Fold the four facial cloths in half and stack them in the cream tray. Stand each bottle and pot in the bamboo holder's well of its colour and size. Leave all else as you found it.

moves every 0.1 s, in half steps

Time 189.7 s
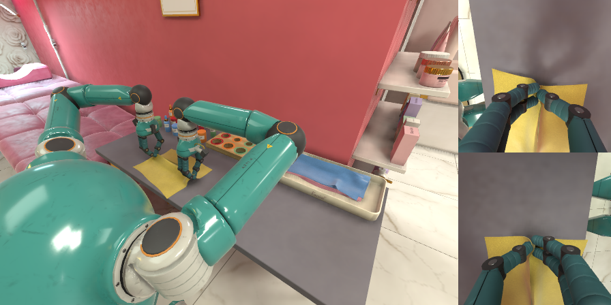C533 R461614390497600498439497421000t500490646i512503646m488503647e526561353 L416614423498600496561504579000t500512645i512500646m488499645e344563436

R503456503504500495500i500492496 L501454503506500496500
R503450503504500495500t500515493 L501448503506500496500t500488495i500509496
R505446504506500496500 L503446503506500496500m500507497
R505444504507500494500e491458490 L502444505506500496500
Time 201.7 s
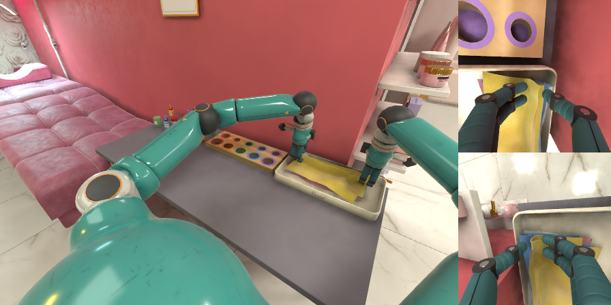C533 R606610379519595525441531425023t500479646i512520647m488520646e596567290 L561611411519595525558469575023t500521646i512481647m488480647e476565392

R498490499 L501476498497500501500
R498486499 L497466497497500503500
R498480499497500501500 L492456492497500503500
R496480498 L489456484497500503500
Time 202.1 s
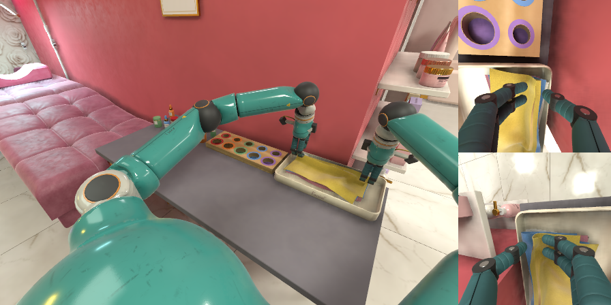C533 R606607379519595524441531425023t500479646i512520647m488520646e596566291 L560604410517596523559471576023t500521646i512481647m488480647e477561390

R493480497497500501500 L484460477497500503500
R488482497497500501500 L477470468495500502500
R486484496 L473478466495500502500
R488490497497500501500 L478486471
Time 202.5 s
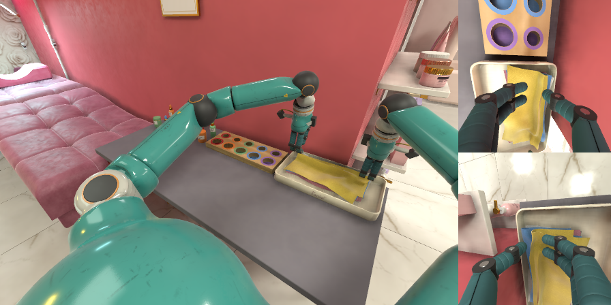C533 R604604378518596523441529425023t500479646i512520647m488520646e595564292 L556597405516597520559474577023t500521646i512481647m488480647e473557391

R493494497 L484492477
L492496488499500502500
hold
R500500500 L500500500
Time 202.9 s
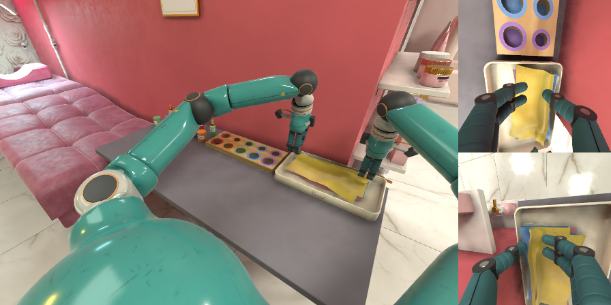C533 R603602378518596522441528424023t500479646i512520647m488520646e595564292 L553596401515597519559475577023t500521646i512481647m488480647e472556392

hold
R499500502
R497502503
R493504506
R489506510
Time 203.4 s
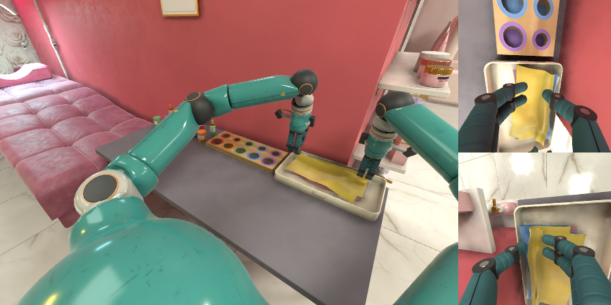C533 R602603378518596522441528424023t500479646i512520647m488520646e594564293 L553596401515597519559476577023t500521646i512481647m488480647e472556392

R485506515
R484508517
R482510516
R482512516
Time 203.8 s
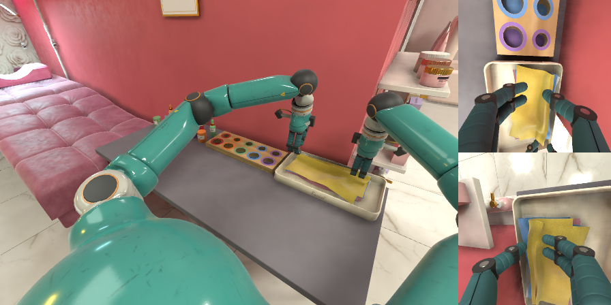C533 R599604382518596522441528424023t500479646i512520647m488520646e593565296 L553596401515597519559476577023t500521646i512481647m488480647e472556392

R485516515
R488520512
R490524509
R493524506
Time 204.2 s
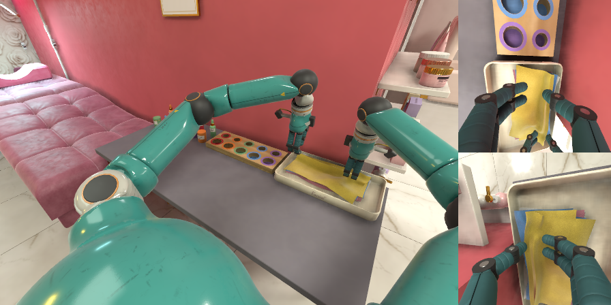C533 R596608384518596522441528424023t500479646i512520647m488520646e592567298 L553596401515597519559476577023t500521646i512481647m488480647e472556392

R497522503
R497516501
R497512501
hold
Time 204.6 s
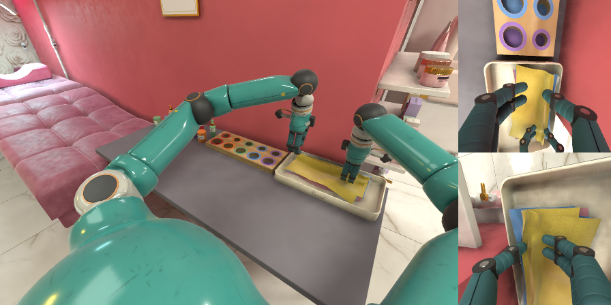C533 R595612385518596522441528424023t500479646i512520647m488520646e592569299 L553596401515597519559476577023t500521646i512481647m488480647e472556392

hold
R500500500
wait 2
R500502500
R500504500t500504500i500496500m500496500
R500504500t500505500i500495500m500495500
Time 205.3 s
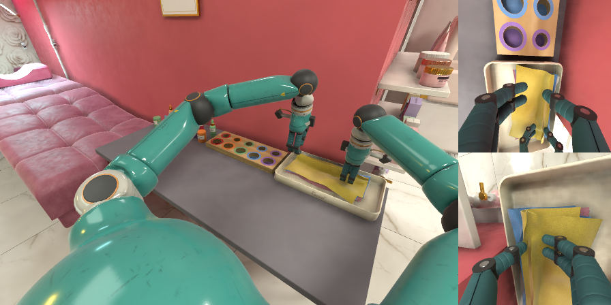C533 R595613385518596522441528424022t500480646i512519647m488519646e592569298 L553596401515597519559476577023t500521646i512481647m488480647e472556392

R502504501t500505500i500495500
R502504501t500505500i500495500m500495500
R501504503t500505500i500495500m500495500
Rt500505500i500495500m500495500
